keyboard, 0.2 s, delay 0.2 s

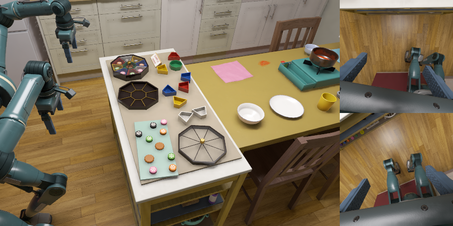R -375 684 650, 0 100 0, 9 0 -100, 110. L -409 638 1022, 0 100 0, 9 0 -100, 110. Base. Camera 937, 4 70 72, 100 -5 0

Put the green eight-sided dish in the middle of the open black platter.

B -4 20 -2.1
